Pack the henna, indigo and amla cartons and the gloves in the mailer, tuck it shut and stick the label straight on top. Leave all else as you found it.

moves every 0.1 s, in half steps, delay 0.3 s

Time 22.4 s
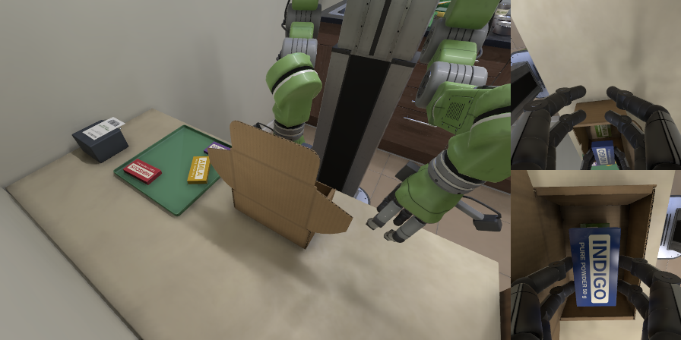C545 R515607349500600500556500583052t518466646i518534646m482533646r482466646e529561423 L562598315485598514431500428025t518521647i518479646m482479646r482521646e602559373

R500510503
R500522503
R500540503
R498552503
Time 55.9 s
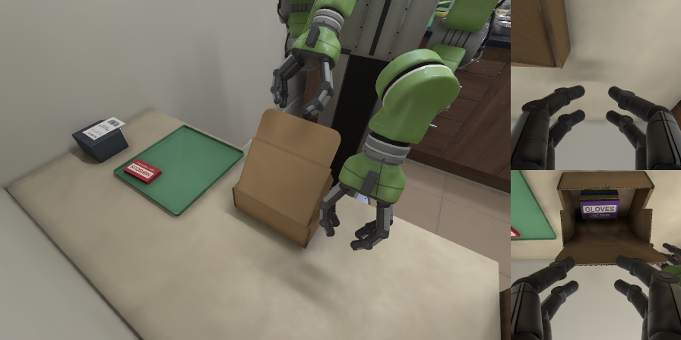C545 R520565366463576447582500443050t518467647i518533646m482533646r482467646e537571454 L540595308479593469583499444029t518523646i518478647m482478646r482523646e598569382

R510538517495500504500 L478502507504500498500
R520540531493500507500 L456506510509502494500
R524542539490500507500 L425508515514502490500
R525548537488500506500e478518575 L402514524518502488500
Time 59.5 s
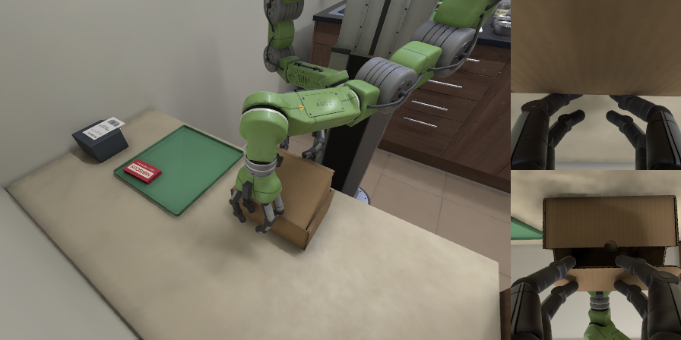C545 R524602371447537423582500443051t519467647i518533648m482532646r482467646e523584487 L499617329492599487582499443030t518523647i518477647m482478646r482523646e570560377

R494500488520500485500
R497498493515500489500
R498498496r500499500
Lt501500499
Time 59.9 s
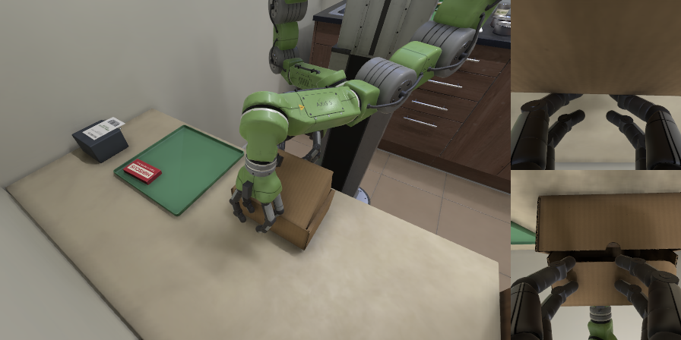C545 R522605367450549428582500443050t518467647i518533647m482533647r482467647e528585484 L499617330492599487582499443030t519523647i518476647m482478646r482523646e570560377

hold
hold
Rm500501500 Li500501500
Lt499500500
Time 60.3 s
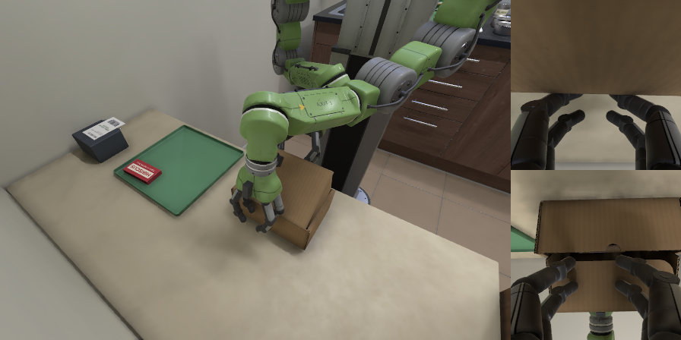C545 R521605367451552430582500443051t518467647i518533647m482534647r482467647e529585483 L499617330492599487582499443030t519523647i518477647m482478646r482523646e570560377

L502498504
L502492504
L503484502
L505470506
L507462510500502500500
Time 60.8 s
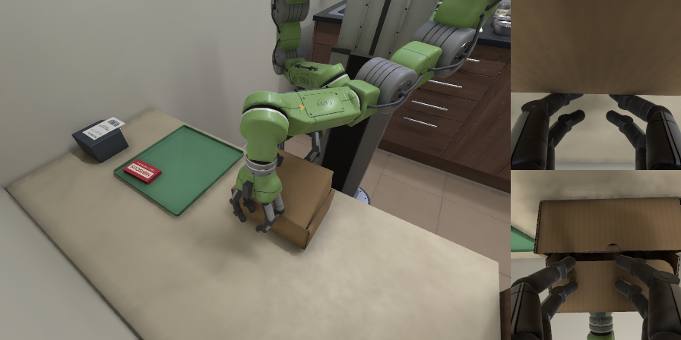C545 R521605367451552430582500443051t518467647i518533647m482534647r482467647e529585483 L499617330492599488582499443029t518523646i518477647m482478646r482523646e570560377

L512460518e509498509
Rm500501500 L519464526e513504512
Rm500499500 L526462533e516506516
Rm500499500e501500498 L529464538e520500520
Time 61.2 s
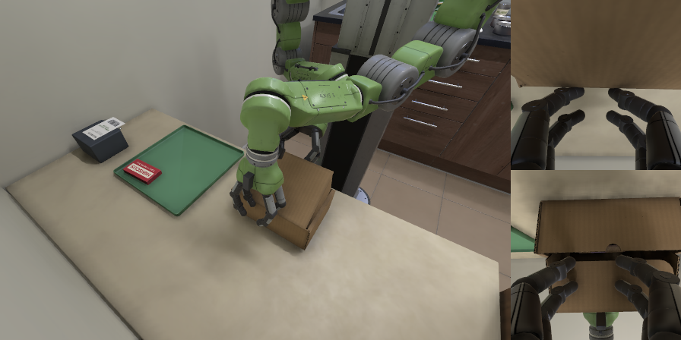C545 R521605367451552430582500443051t518467647i518533647m482534647r482467647e529585483 L500610331492599487582499443030t518523646i518477647m482478646r482523646e571559378

L529464538i500499500e520498520
L528466540
L527466539
L527468539
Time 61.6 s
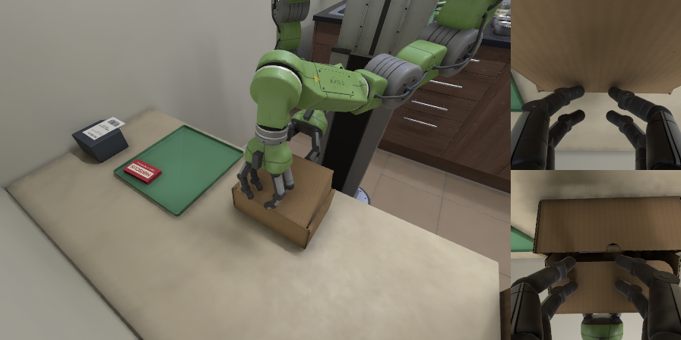C545 R521605367451552430582500443051t518467647i518533647m482534647r482467647e529585483 L505603338491599487582500443029t518523646i518478646m482478646r482523646e576560383

L524474532
R500498500m500499500r500501500 L519484526
R503502502501500498500 L513496516i500499501
R505506503504500498500 L511508513
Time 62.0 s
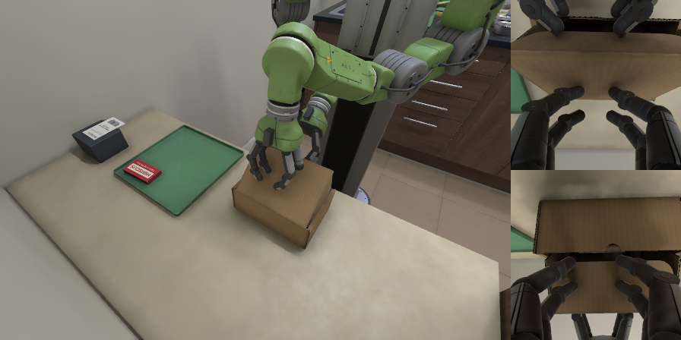C545 R521605367451552430582500443051t518467647i518533647m482534647r482467647e529584483 L510596346491599487582500443030t518523646i518477646m482478646r482523646e580559387

R505508506 L509514511
R507506507504500498500 L510520514
R509502511504500498500 L510522514
R512500514504500498500 L511524513
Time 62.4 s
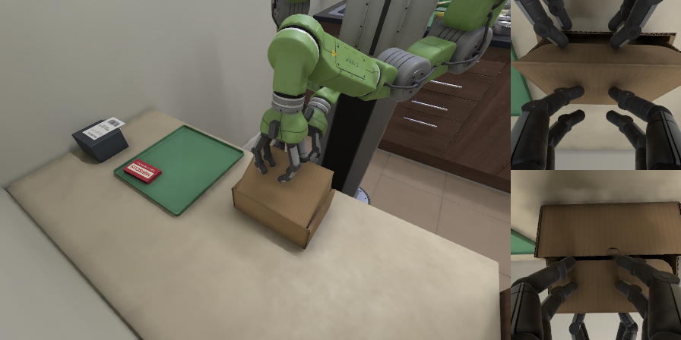C545 R522607368452554431582500443051t518467647i518533647m482533646r482467647e528584483 L512596348492599487582499443030t518523646i518477647m482478646r482523646e582559388

R515498523 L511530513501500498500
R516494533503498500500t501503500i500497500m500497500r500503500 L511534513
R502488546505494503500t501509500i500492500m500492500r500508500 L508536513i500499500
R481484550510488507500t500506500i500495500m500495500r500505500 L509538511
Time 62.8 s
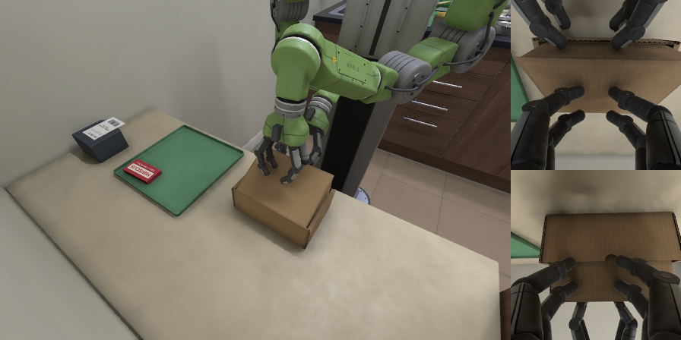C545 R524608371453557433582500443051t518467647i518533647m482533646r482467647e527584484 L513601351492599488582499443030t518523646i518477647m482478646r482523646e585562390

R457482553515482513500t500507498i500489498m500489498r500511498 L506534509
R443480553517480514500t500502500i500498500m500499500r500502500 L505530506
R450484543513484512500t500505500i500496500m500496500r500504500 L505522503
R466488527509488509500t500503501i500497501m500498501r500502501e534486542 L503516502
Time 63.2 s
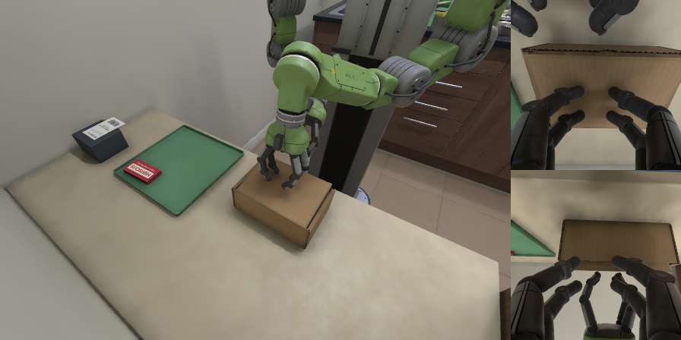C545 R519605382456559433587510452034t518475646i518525646m482524646r482476646e524579495 L515609353493599488582499443029t518523646i518477646m482478646r482523646e587565392

R484494513t500505499i500491498m500491498r500509498e520496520
R495496504500498503500t500514495i500477492m500477492r500523492e507500507 Li500497501
Rt500502499i500497499m500498499r500503499e499500502
Rt500497501i500506502m500506502r500494502
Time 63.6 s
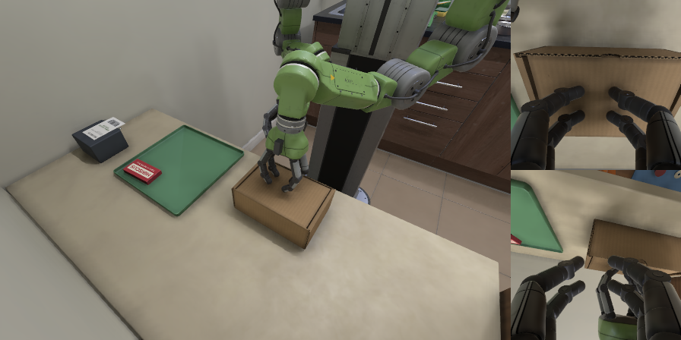C545 R513603387458561433590517459027t518479646i518521646m482521646r482479646e531575505 L515610353492599488582500443029t518523646i518478646m482478646r482523646e587567392

R498498499500500503500t500492503 L503508500i500497502
R491496491500498507500 L503498500
R481492482498496516500m500502501 L507488497500502500500t501500501
R466482466498494530500 L515474486500508500500
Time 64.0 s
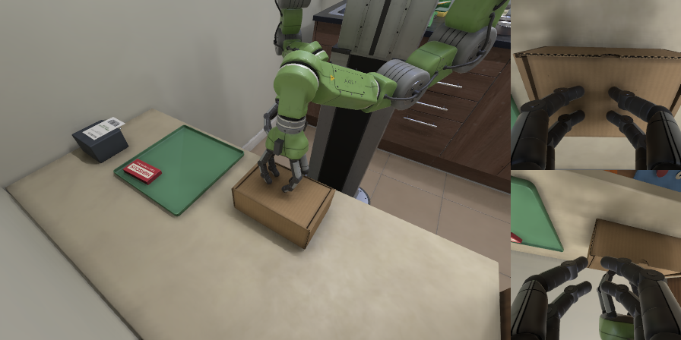C545 R513603387457560433589518459024t518480646i518520646m482520646r482481646e530575505 L515610353492599488582499443029t518523646i518477646m482478646r482523646e587567392

R448472453499492543500 L526464470501516498500t500498500i500503500m500502500r500498500
R435462444499492556500 L544466453502524497500t500494499i500507499m500504500r500496500
R426456438502490566500 L557476437502532494500i500507499r500495500
R417448434507490576500 L564482430502536494500t500495500i500507499m500504500r500496500
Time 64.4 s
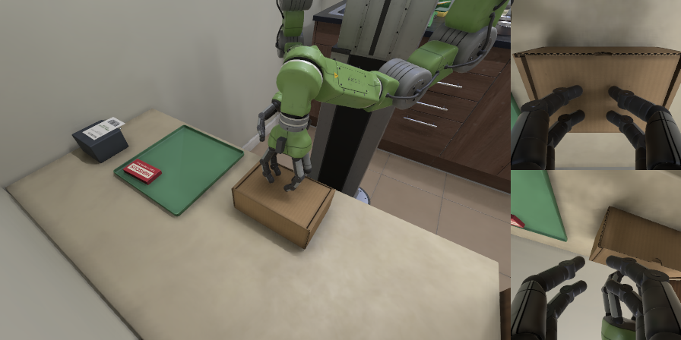C545 R505599381450551430586534463026t518479646i518521646m482521646r482479646e534578500 L517606350492599489579499438031t519523647i518475648m482478646r482522646e588565391

R411442432511490584500 L564484428502538494500t499500500i500503499m500501500r500499500
R407438434518492592500 L564486428503538492500t500495498i500510496m500508497r500491497
R406436438526494595500 L564486428503538492500t500499500i500501500m500501500r500498500
R407440441533496595500 L564484430502538494500t500497499i500504499m500504499r500496499
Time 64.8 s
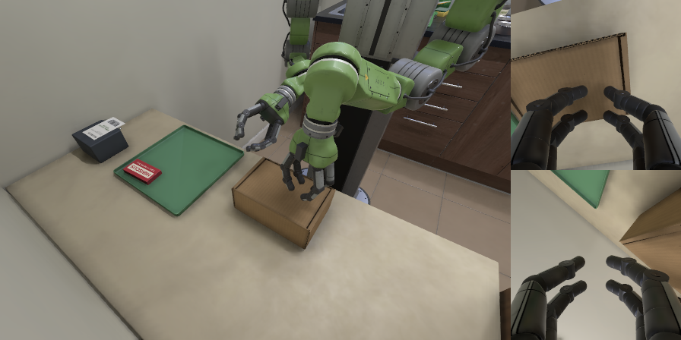C545 R488589367435525428561574471027t518479646i518521646m482521646r482479646e540584488 L530602337494600493561498421018t519517646i518483647m482482646r482518646e591564386

R411444446537498593500 L562484434502536494500t500493498i500509497m500509497r500491497
R412452452543500592500 L552488444502532494500t500501501i500498501m500499501r500502501e506482470
R411458456545500591500 L540490457501524496500m500497502e506480477
R409468462551502588500e481504457 L525492476500514497500e504486488
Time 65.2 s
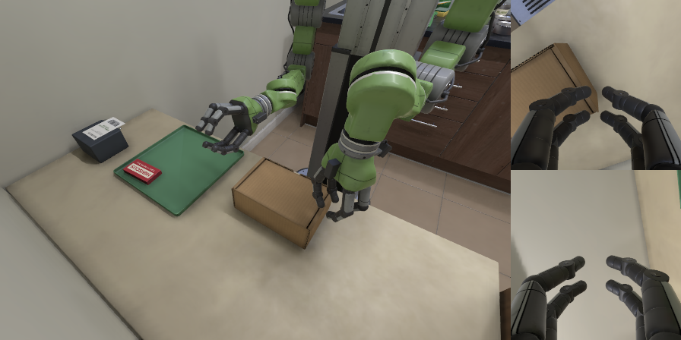C545 R469576355431496427502600492027t518479646i518521646m482521646r482479646e540588472 L542599322496600496538498407009t518513645i518488645m482487645r482513645e593562379

R407478468555502585500 L511496491e501496496
R405488474558502583500
R401498481562502581500 L500498503498500499500
R399510494566502576500
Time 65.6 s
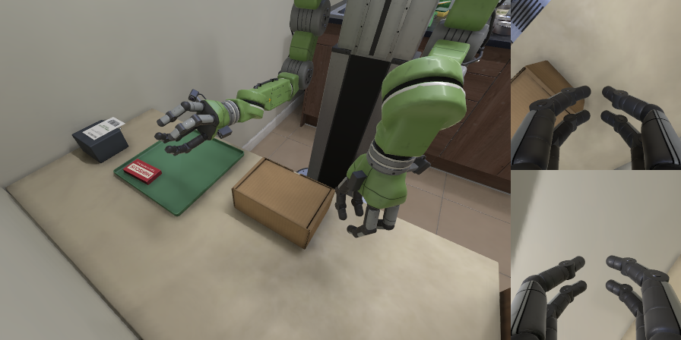C545 R448569345440480422438573529027t518479646i518521646m482521646r482479646e533588457 L548598316498600497526498404015t518516647i518485646m482484647r482516646e594559375

R393518505568500573500
R387530520571498570500
R384540535574496568500
R386546554576494562500
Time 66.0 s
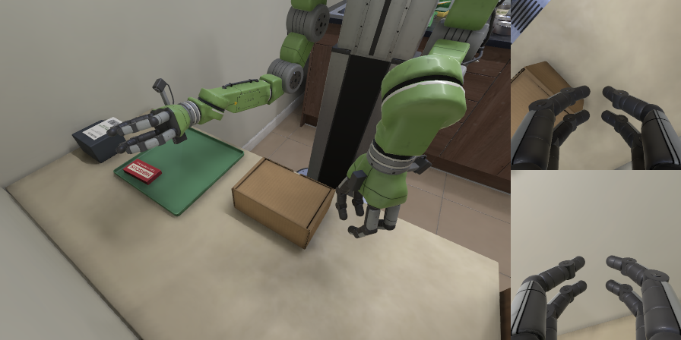C545 R430570343448486416415520549027t518479646i518521646m482521646r482479646e520584447 L548598316499600497526497404015t518516647i518485646m482484647r482516646e594559376

R388548570575494556500
R393550588574490551500
R402552600575488543500
R412548609570486535500
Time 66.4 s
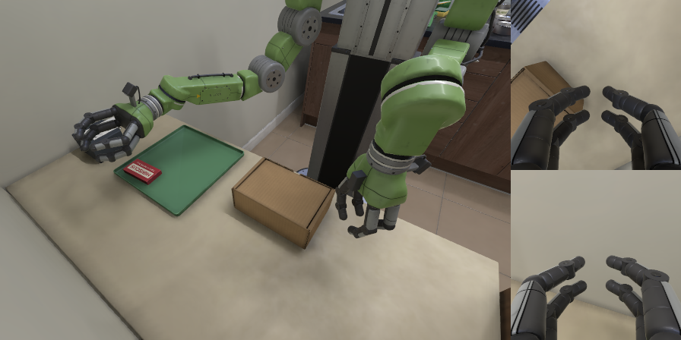C545 R406580353453509412419456539027t518479646i518521646m482521646r482479646e504580444 L548598316499600497526497404015t518516647i518485646m482484647r482516646e594559376

R424546617565486529500
R437540622560484523500
R449536623556484518500
R459530620552484513500
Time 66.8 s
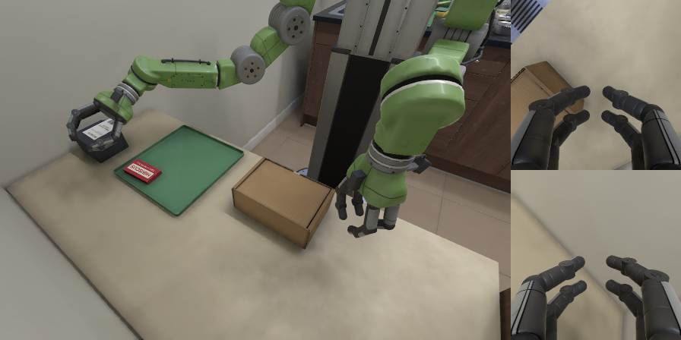C545 R386593378455541421436423497027t518479646i518521646m482521647r482479646e490573448 L548598316499600497526497404015t518516647i518485646m482484647r482516646e594559376

R469526616547486509500
R477520611543486506500 L503500500
R485518607539486503500
R489512598533486502500
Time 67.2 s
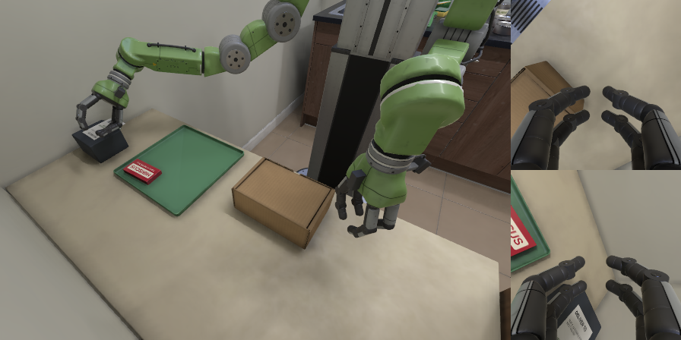C545 R378600401458561432445424466027t518479646i518521646m482521647r482479646e481567454 L548598316499600497526497404015t518516647i518485646m482484647r482516646e594559376

R495510590530488499500
R499506578526490499500
R501504567521490498500
R501500550516492499500
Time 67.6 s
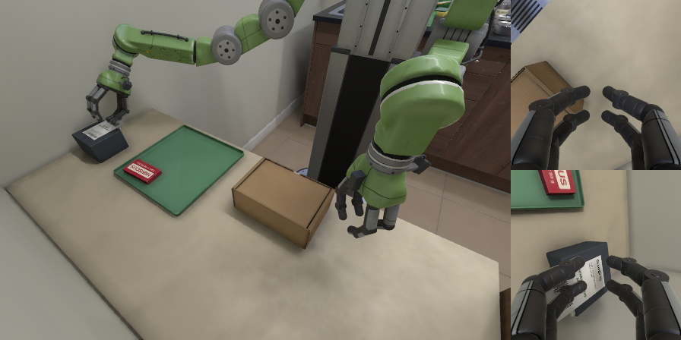C545 R375604422463575445450434443027t518479646i518521646m482521647r482479646e475562459 L548598316499600497526497404015t518516647i518485646m482484647r482516646e594559376

R501500533510496500500
R501500516506498499500
hold
hold
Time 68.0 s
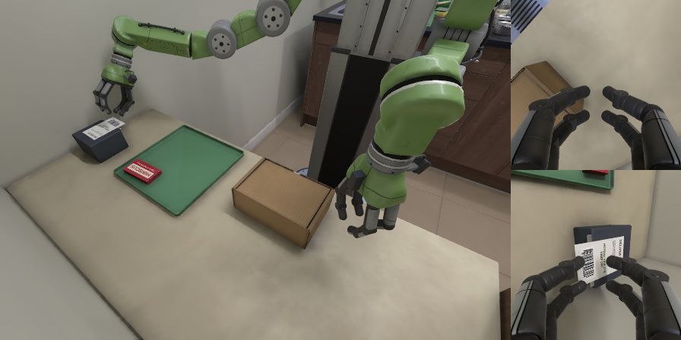C545 R375605433467581452453442433027t518479646i518521646m482521647r482479646e473559462 L548598316499600497526497404015t518516647i518485646m482484647r482516646e594559376

hold
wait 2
R504496501 L504498501
R506496499 L506496502
hold
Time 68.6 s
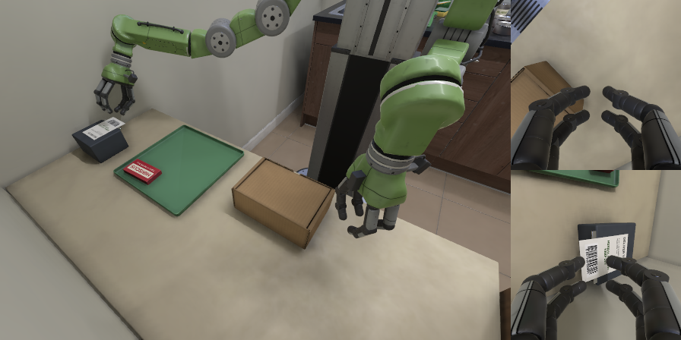C545 R375605433467582453453443433027t518479646i518521646m482521647r482479646e473559462 L548598316499600497526497404015t518516647i518485646m482484647r482516646e594559376

hold
hold
R501510498
R501524498 L502500501
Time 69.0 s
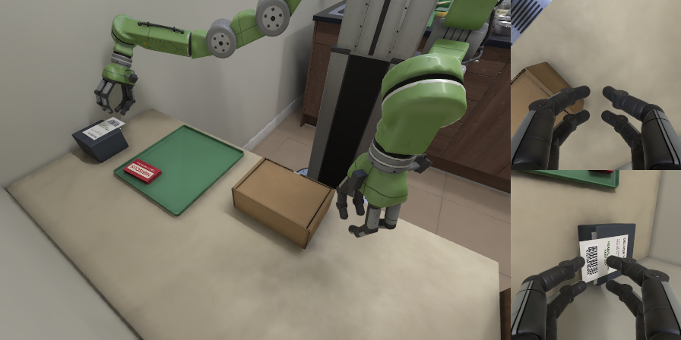C545 R375605433467582453453443433027t518479646i518521646m482521647r482479646e473559462 L548598316499600497526497404015t518516647i518485646m482484647r482516646e594559376

R501538498e498512499
R501540496499498502500
R497534490
R492518487
R492508484
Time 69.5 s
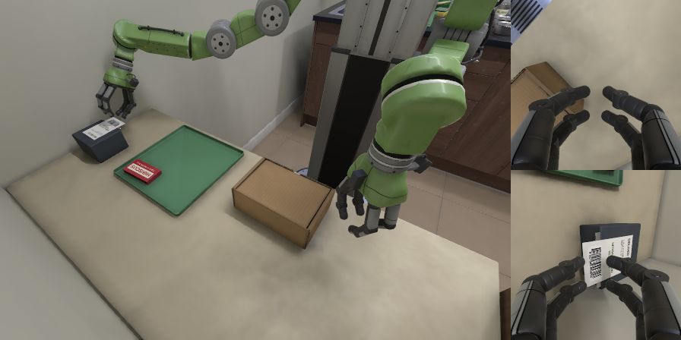C545 R375612433468582452454442433027t518479646i518521646m482521647r482479646e473561462 L548598316499600497526497404015t518516647i518485646m482484647r482516646e594560376

R491496481t500503500i500498500m500497500r500502500
R495486487t500502499i500497499m500497499
R498476496t500507498i500490497m500490497r500509497
R502474501t500504500i500497500m500496500r500503500
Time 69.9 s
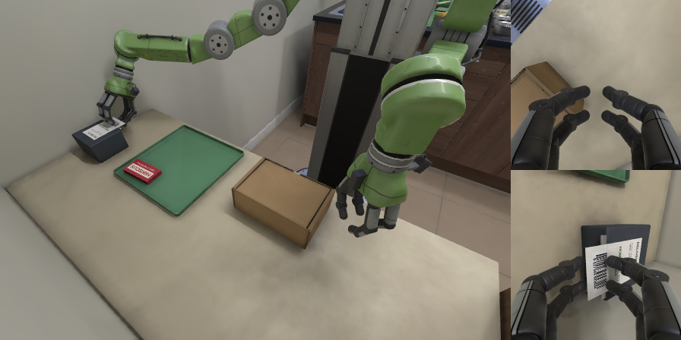C545 R373615430468582452454442433027t518479646i518521646m482521647r482479646e470559460 L548598316499600497526497404015t518516647i518485646m482484647r482516646e594560376

R503476502i500498501m500497501r500503501
R506478502t500502501i500499502m500499502r500501502
R505482503t500503501i500497501m500497501r500503501
Rt500504500i500496500m500495500r500505500
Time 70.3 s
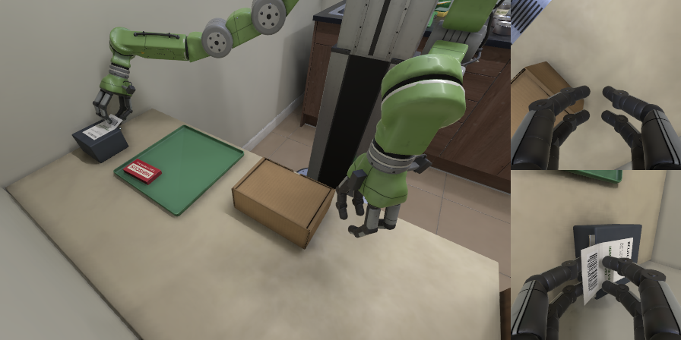C545 R372611429467582452454442433016t519485646i518516646m482515646r482484646e470558460 L548598316499600497526497404015t518516647i518485646m482484647r482516646e594560376

R503496502t500504500i500495500m500495500r500505500
Rt500505500i500495500m500494500r500505500
Rt500505500i500495500m500495500r500505500
Rt500505500i500495500m500495500r500506500
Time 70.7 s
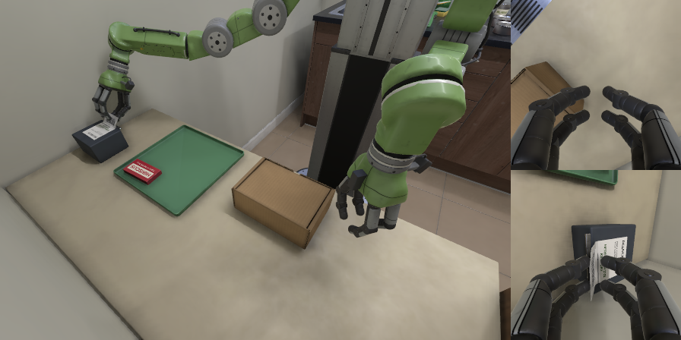C545 R372609429467581452454442433009t519488647i518513646m482512647r482487647e470558460 L548598316499600497526497404015t518516647i518485646m482484647r482516646e594560376

Rt500504500i500495500r500505500
Rt500503499i500495498m500494498r500505498
Rt500509495i500486493m500485492r500514492
Rt500515491i500478487m500476486r500522486
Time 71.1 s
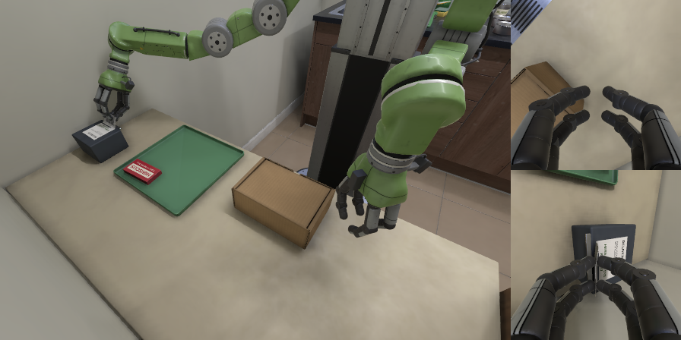C545 R372609429467581452454442433000t519493647i518508647m482507648r482493647e470558460 L548598316499600497526497404015t518516647i518485646m482484647r482516646e594560376

Rt500516491i500477487m500476486r500524486
Ri500478488
Ri500479488r500522487
Rt500514492
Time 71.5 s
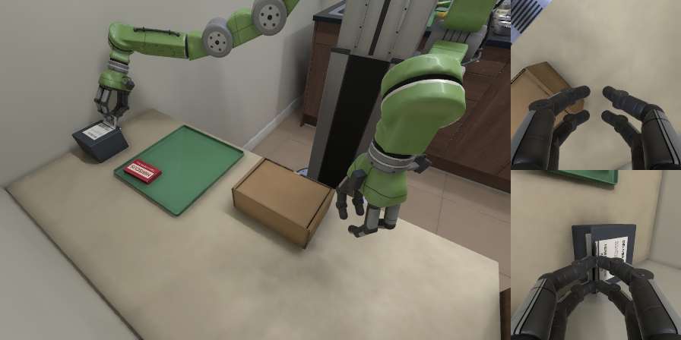C545 R372609429468582452454442433000t519495646i518506646m482505646r482494646e470558460 L548598316499600497526497404015t518516647i518485646m482484647r482516646e594560376

hold
R503494500r500522488
R503488500
R502474497
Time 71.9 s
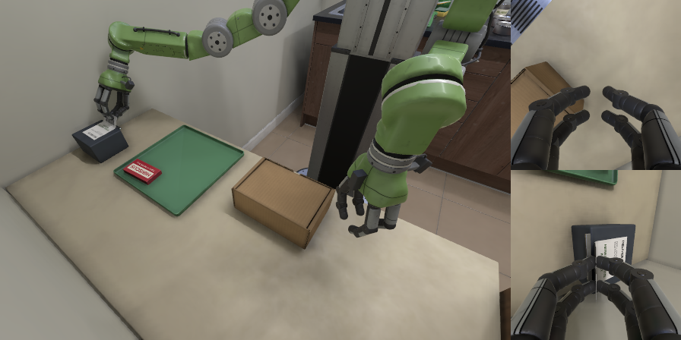C545 R372609429467581452454442433000t519495645i518506646m482505646r482494646e470558460 L548598316499600497526497404015t518516647i518485646m482484647r482516646e594560376

R499462494
R501448491
R503434490
R510428483
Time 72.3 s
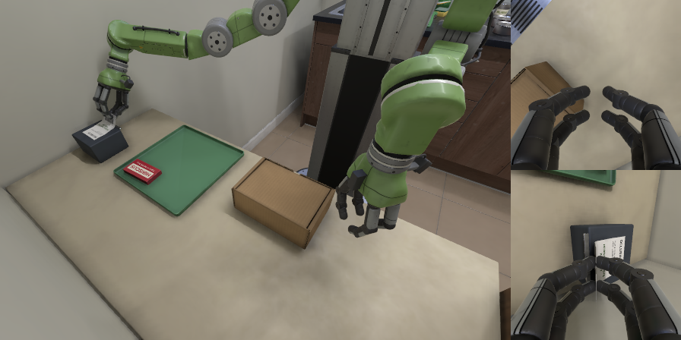C545 R372606429467581452454442433000t519495645i518506646m482505646r482494646e470557460 L548598316499600497526497404015t518516647i518485646m482484647r482516646e594560376

R519426477
R538436463
R559450449500500500500
R578468432
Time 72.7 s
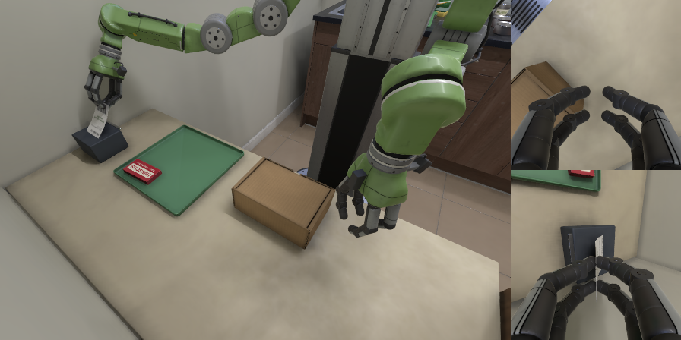C545 R373591425467581452454442433000t519495645i518506646m482505646r482494646e470554458 L548598316499600497526497404015t518516647i518485646m482484647r482516646e594560376

R593482421
R602490415497500500500e566546469
R605494415e570544471
R604496417497498500500e567538474
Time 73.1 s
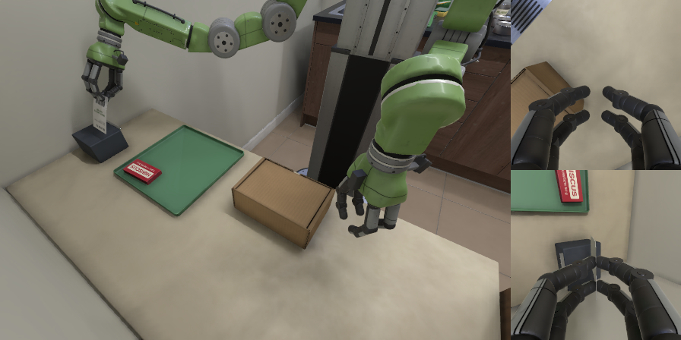C545 R385584415466581453454442433000t519495645i518506646m482505646r482494646e480560453 L548598316499600497526497404015t518516647i518485646m482484647r482516646e594560376

R606496416e568530477
R608498420e568528480
R610498421497498500500e568524484
R612500422e565524488
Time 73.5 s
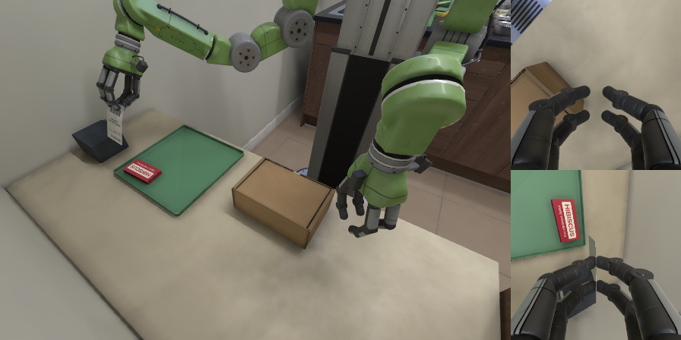C545 R408583395465580451455440434000t519495645i518506646m482505646r482494646e495568447 L548598316499600497526497404015t518516647i518485646m482484647r482516646e594560376

R613500424496500499500e563522491
R613500428496500499500e561520494
R615500432e560516499
R619502437496498502500e558516502
